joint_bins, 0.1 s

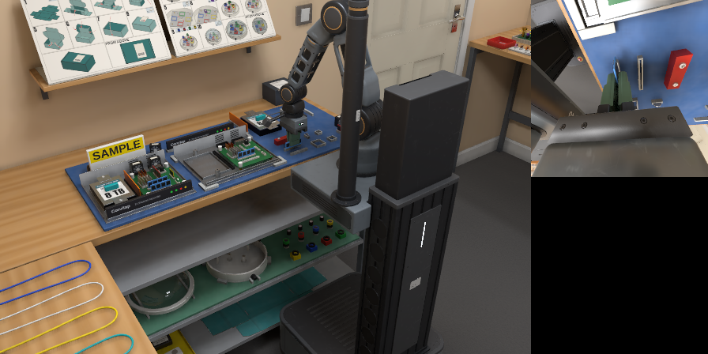R joints -14 12 141 -1 27 -75, 337 67 926, 0 0 -100, 100 -2 0, 3. Torso joints 536. Base. Camera -1029 1065 1810, 72 -46 -52, -55 -83 -2

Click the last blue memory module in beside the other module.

116 131 120 128 133 140 1 128 128 128 128
